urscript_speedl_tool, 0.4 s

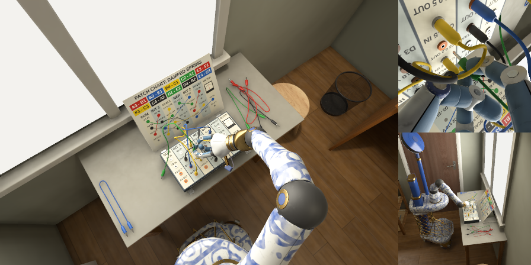R 2 896 284, -77 64 3, -64 -77 2, 18, tips 0 28 102, 8 6 146, -10 6 147. Base. Camera 995, 1 93 37, 100 -1 0

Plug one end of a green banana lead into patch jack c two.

speedl(in_tool([0.000, -0.022, -0.003, 0.00, 0.00, 0.00]), a=5)
rq_move(219)
set_thumb([0.000, 0.000, 0.000])
set_index([0.000, 0.000, 0.000])
set_middle([0.000, 0.000, 0.000])
set_base([0.000, 0.000, 0.000])
